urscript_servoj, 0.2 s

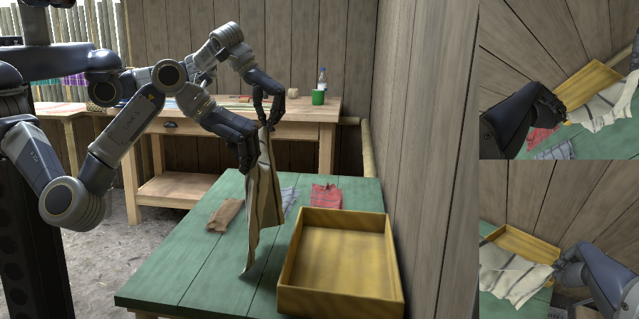R joints 22 66 -41 90 31 -93 41, 615 -125 308, 16 19 -97, 99 -9 15, 0, tips 17 42 124, 25 52 126, 3 46 125, -13 47 122, -28 49 110. L joints 24 101 -73 73 71 -81 46, 618 79 350, 0 -5 -100, -100 8 0, 0, tips 15 -39 125, 22 -53 126, 4 -50 125, -12 -47 122, -28 -49 110. Torso joints 570. Base. Camera 816 -923 580, -25 92 -30, 97 26 -2
servoj([0.3838, 1.1503, -0.7095, 1.5763, 0.5371, -1.6174, 0.7083]) # right
rq_move(255) # right
set_thumb([0.017, 0.042, 0.124]) # right
set_index([0.025, 0.052, 0.126]) # right
set_middle([0.003, 0.046, 0.125]) # right
set_ring([-0.013, 0.047, 0.122]) # right
set_little([-0.028, 0.049, 0.110]) # right
servoj([0.4234, 1.7651, -1.2791, 1.2822, 1.2411, -1.4156, 0.8041]) # left
rq_move(255) # left
set_thumb([0.015, -0.039, 0.125]) # left
set_index([0.022, -0.053, 0.126]) # left
set_middle([0.004, -0.050, 0.125]) # left
set_ring([-0.012, -0.047, 0.122]) # left
set_little([-0.028, -0.049, 0.110]) # left
set_torso([0.570])
set_base([0.000, 0.000, 0.0000])

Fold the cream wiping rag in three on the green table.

servoj([0.3643, 1.2340, -0.6847, 1.4854, 0.6288, -1.6463, 0.5947]) # right
rq_move(254) # right
set_thumb([0.018, 0.068, 0.112]) # right
set_index([0.019, 0.034, 0.118]) # right
set_middle([0.005, 0.039, 0.121]) # right
servoj([0.4276, 1.7536, -1.2800, 1.2745, 1.2393, -1.4032, 0.7843]) # left
set_thumb([0.018, -0.066, 0.113]) # left
set_index([0.019, -0.036, 0.119]) # left
set_middle([0.005, -0.044, 0.122]) # left
set_ring([-0.012, -0.046, 0.122]) # left
set_little([-0.028, -0.050, 0.109]) # left
set_base([0.000, 0.000, -0.0002])
